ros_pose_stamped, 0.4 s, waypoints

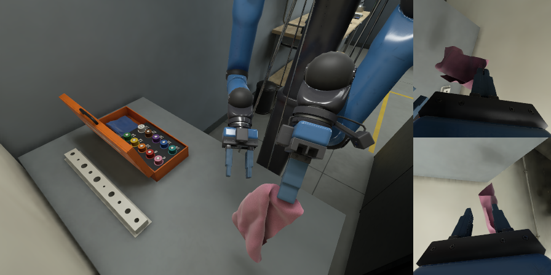R 454 38 262, 71 51 -49, -59 81 -1, 44. L 532 165 393, 69 17 -70, 68 16 72, 2. Base. Camera 774 164 701, -58 -44 -69, -63 77 4
right_pose: {position: {x: 0.4540, y: 0.0379, z: 0.2617}, orientation: {x: -0.267, y: 0.819, z: 0.152, w: 0.484}}
right_gripper: {position: 0.0440}
left_pose: {position: {x: 0.5316, y: 0.1651, z: 0.3932}, orientation: {x: 0.569, y: 0.725, z: 0.307, w: 0.238}}
left_gripper: {position: 0.0022}
base: {forward: 0.0000, left: 0.0000, turn_left: 0.000}

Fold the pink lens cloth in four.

right_pose: {position: {x: 0.4716, y: 0.0530, z: 0.2612}, orientation: {x: -0.202, y: 0.825, z: 0.122, w: 0.513}}
right_gripper: {position: 0.0350}
left_pose: {position: {x: 0.5323, y: 0.1638, z: 0.3940}, orientation: {x: 0.510, y: 0.768, z: 0.324, w: 0.213}}
left_gripper: {position: 0.0000}
base: {forward: 0.0001, left: 0.0004, turn_left: 0.000}
